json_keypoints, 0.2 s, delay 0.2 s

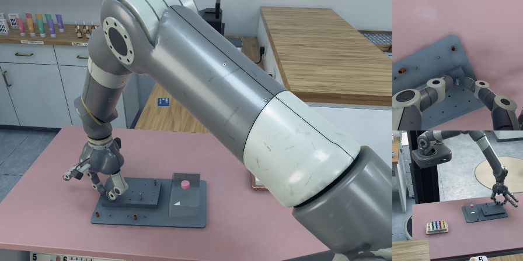R 630 333 53, 5 5 -100, 70 72 7, 14, tips 0 -20 176, 30 125 157, 0 17 178, -30 124 158. Base. Camera -74 253 697, 81 -21 -55, -24 -97 1
{"arm": {"points": [624.4, 326.8, 172.6, 618.4, 320.6, 51.7, 642.1, 345.0, 54.1], "thumb": [0.0, -20.1, 175.7], "index": [30.3, 124.5, 156.8], "middle": [0.0, 17.3, 178.2], "ring": [-30.3, 123.6, 158.1]}, "base": [0.0, 0.0, 0.000]}

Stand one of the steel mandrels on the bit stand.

{"arm": {"points": [624.3, 326.7, 173.0, 622.2, 324.4, 52.5, 638.2, 340.9, 54.1], "thumb": [0.0, -15.0, 175.7], "index": [30.3, 124.6, 156.7], "middle": [0.0, 10.7, 178.3], "ring": [-30.3, 125.0, 157.0]}}
